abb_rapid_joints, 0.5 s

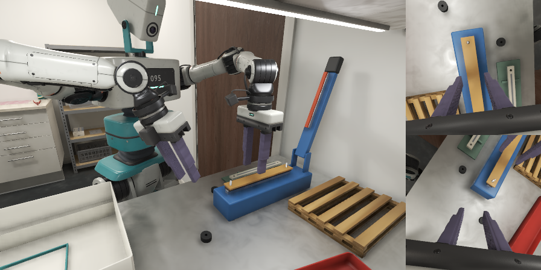R joints 119 59 -117 118 -77 58 -35, 451 -177 145, 22 34 -92, 98 -4 21, 42. L joints 105 1 -111 57 -65 82 -63, 550 4 129, -1 0 -100, -91 41 0, 49. Torso joints 374. Base. Camera 759 -511 398, -58 75 -31, 79 61 -1
T_ROB_R: MoveAbsJ [118.6,58.5,-117.4,118.3,-77.4,57.6,-34.7], vmax, fine, tool0;
T_ROB_R: g_MoveTo 42.1;
T_ROB_L: MoveAbsJ [105.2,0.8,-111.1,56.9,-65.2,81.7,-62.6], vmax, fine, tool0;
T_ROB_L: g_MoveTo 49.4;
Set_torso [374.4];
Set_base [0.0,0.0,0.0];

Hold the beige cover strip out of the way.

T_ROB_R: MoveAbsJ [123.6,63.5,-117.9,130.8,-90.7,56.4,-1.7], vmax, fine, tool0;
T_ROB_L: MoveAbsJ [105.0,0.8,-111.4,57.1,-65.6,81.1,-62.6], vmax, fine, tool0;
Set_base [-0.1,0.1,0.0];
